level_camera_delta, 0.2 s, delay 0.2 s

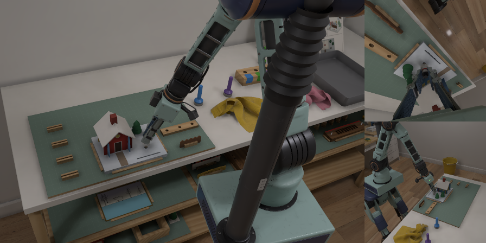R -43 806 839, -38 92 3, -8 0 -100, 18. Base. Camera 884, 6 66 75, 100 -8 0

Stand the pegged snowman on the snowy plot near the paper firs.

R500507500500500500495 B500500500
